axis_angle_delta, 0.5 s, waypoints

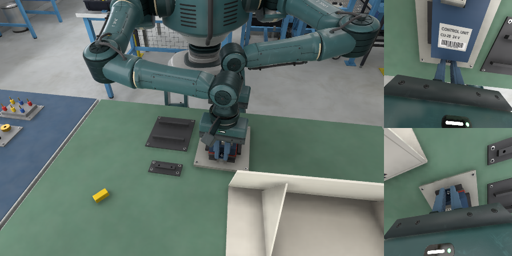R 479 -3 892, 0 0 -100, -32 -95 0, 13. L 346 33 892, 0 0 -100, -33 -94 0, 13. Base. Camera 910 -93 1400, -73 2 -68, 6 100 -3

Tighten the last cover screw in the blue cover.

right position: 0.1 0.1 -0.2; rotation: -0.03 -0.01 1.00 16.8; gripper: 0.0
left position: 0.0 -0.2 -0.1; rotation: 0.00 0.02 1.00 16.9; gripper: 0.0
base: 0.0 0.0 0.0
